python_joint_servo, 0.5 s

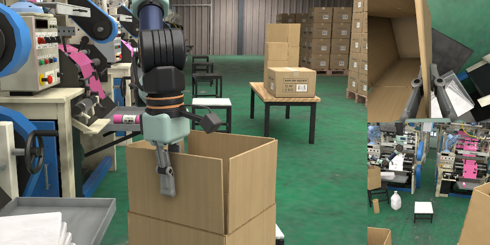R joints 45 37 78 3 -114 -47, 391 -368 752, 5 3 -100, 7 -100 -2, 3. Torso joints 111. Base. Camera 875 -924 1017, -62 76 -20, 77 63 0
arm.servo_j([0.778, 0.645, 1.355, 0.059, -1.984, -0.826])
arm.gripper.move(0.003)
torso.move(0.111)
base.move(0.000, 0.000, 0.000)

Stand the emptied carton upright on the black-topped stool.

arm.servo_j([0.864, 0.646, 1.326, 0.066, -1.975, -0.743])
arm.gripper.move(0.000)
